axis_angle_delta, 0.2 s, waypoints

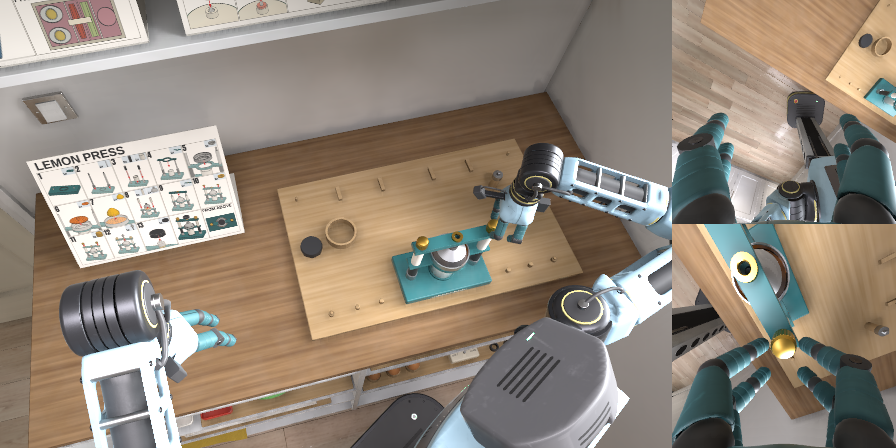R 280 -387 1092, 0 0 -100, 57 -82 0, 30, tips 18 -23 131, 19 23 131, -19 23 131, -19 -23 131. L 412 260 1386, 0 0 -100, 0 -100 0, 112, tips 19 66 131, 19 -66 131, -19 -66 131, -19 66 131. Base. Camera 173 210 2047, 33 -32 -89, -69 -72 0

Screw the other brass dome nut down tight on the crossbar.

right position: 0.8 -0.7 0.0; rotation: 0.00 0.00 1.00 34.0; gripper: 2.1; thumb: 0.0 0.5 0.0; index: 0.0 -0.6 0.0; middle: 0.0 -0.5 0.0; ring: 0.0 0.5 0.0
left position: 0.0 0.0 0.0
